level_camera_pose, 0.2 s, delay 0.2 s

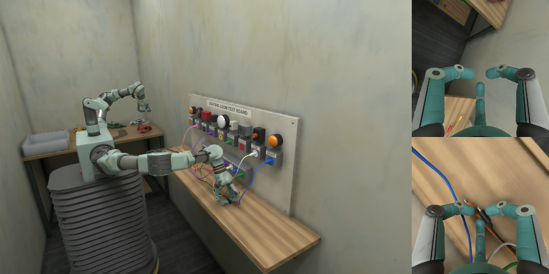R 96 630 924, 30 90 -32, -62 44 65, 22, tips 0 -20 133, 17 10 133, -16 9 133. L -490 356 1813, 1 81 59, 2 -59 81, 23, tips 0 19 133, 16 -10 132, -17 -10 133. Base. Camera 640, -1 31 95, 100 4 0
R524658481530590468438544565022t500500500i500500500m500500500 L378589703501581559502441581023t500500500i500500500m500500500 B500500500

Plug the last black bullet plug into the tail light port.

R522657485537582457446557562022m499500500 Lt500501500
